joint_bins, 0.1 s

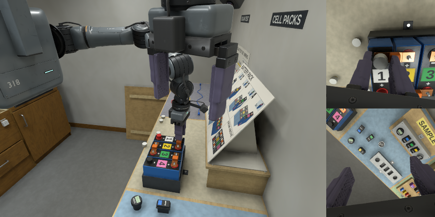R joints 134 12 -139 62 -78 56 -110, 603 -217 453, 2 6 -100, 85 -53 -1, 94. L joints 94 21 -111 77 -71 8 -46, 560 142 130, 0 0 -100, -22 -97 0, 31. Torso joints 773. Base. Camera 621 -468 563, -19 87 -45, 98 20 -2

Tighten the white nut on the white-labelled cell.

128 128 127 128 128 129 128 255 127 128 130 128 127 127 172 83 127 128 128 128
